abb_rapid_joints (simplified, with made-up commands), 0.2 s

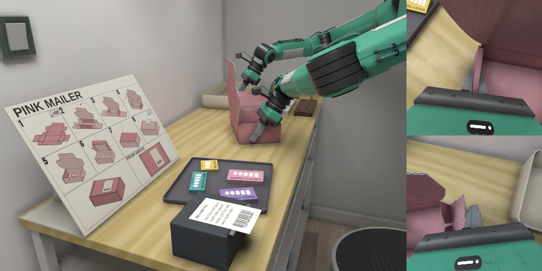R joints 58 46 -69 96 49 -59 36, 705 -238 104, 54 16 -82, 28 -96 0, 0. L joints 69 23 -100 98 33 -80 103, 614 72 24, 53 14 -83, 27 -96 1, 9. Torso joints 682. Base. Camera 545 1101 407, 22 -91 -34, -97 -22 -4
T_ROB_R: MoveAbsJ [57.7,46.0,-69.3,96.1,48.6,-59.3,35.7], v10, fine, tool0;
T_ROB_R: g_MoveTo 0.0;
T_ROB_L: MoveAbsJ [68.8,23.2,-100.4,98.1,33.2,-80.0,103.0], v10, fine, tool0;
T_ROB_L: g_MoveTo 9.3;
Set_torso [682.4];
Set_base [0.0,0.0,0.0];

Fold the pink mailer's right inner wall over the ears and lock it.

T_ROB_R: MoveAbsJ [59.2,42.9,-69.0,99.8,46.5,-65.1,40.3], v300, fine, tool0;
T_ROB_L: MoveAbsJ [68.4,23.1,-101.1,97.9,31.1,-79.9,104.0], v20, fine, tool0;
T_ROB_L: g_MoveTo 7.8;
Set_base [0.0,0.1,0.0];
